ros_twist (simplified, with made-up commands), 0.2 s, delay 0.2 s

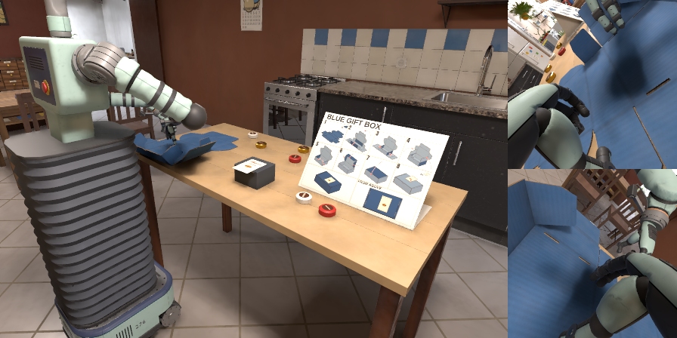R 388 2 71, 2 3 -100, 25 97 4, 70, tips 13 -2 105, 18 80 105, 3 81 105. L 488 172 40, 3 -12 -99, -27 96 -12, 29, tips 13 -11 90, 13 -68 92, 5 -37 62. Base. Camera -392 -1217 545, 68 61 -41, 67 -74 1

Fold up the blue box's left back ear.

right_twist: {linear: {x: 0.132, y: -0.037, z: 0.066}, angular: {x: 0.02, y: -0.01, z: 0.39}}
right_gripper: {position: 0.070}
right_thumb: {thumb_x: 0.000, thumb_y: 0.000, thumb_z: 0.000}
right_index: {index_x: 0.000, index_y: 0.000, index_z: 0.000}
right_middle: {middle_x: 0.000, middle_y: 0.000, middle_z: 0.000}
left_twist: {linear: {x: 0.000, y: 0.000, z: 0.000}, angular: {x: 0.00, y: 0.00, z: 0.00}}
left_gripper: {position: 0.028}
left_thumb: {thumb_x: 0.000, thumb_y: 0.000, thumb_z: 0.000}
left_index: {index_x: 0.000, index_y: 0.000, index_z: 0.000}
left_middle: {middle_x: 0.000, middle_y: 0.000, middle_z: 0.000}
cmd_vel: {linear: {x: 0.000, y: 0.000}, angular: {z: 0.00}}
